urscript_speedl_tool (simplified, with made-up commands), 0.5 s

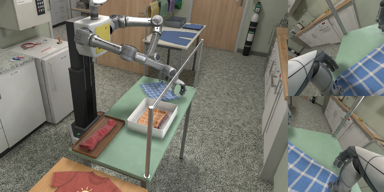R 303 989 1717, -7 100 -2, 92 7 37, 52, tips 13 17 134, 25 85 135, 7 85 135, -12 85 131. L 212 988 1944, -6 100 -3, -95 -7 -32, 52, tips 13 -17 134, 25 -85 135, 7 -85 135, -12 -85 131. Base. Camera 1847, 2 51 86, 100 -4 0

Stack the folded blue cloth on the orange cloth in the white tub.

right: speedl(in_tool([0.000, -0.011, -0.045, -0.11, -0.01, 0.02]), a=5)
right: rq_move(128)
right: set_thumb([0.000, 0.000, 0.000])
right: set_index([0.000, 0.000, 0.000])
right: set_middle([0.000, 0.000, 0.000])
right: set_ring([0.000, 0.000, 0.000])
left: speedl(in_tool([0.000, 0.011, -0.044, 0.09, 0.00, 0.02]), a=5)
left: rq_move(128)
left: set_thumb([0.000, 0.000, 0.000])
left: set_index([0.000, 0.000, 0.000])
left: set_middle([0.000, 0.000, 0.000])
left: set_ring([0.000, 0.000, 0.000])
set_base([0.000, 0.000, 0.000])
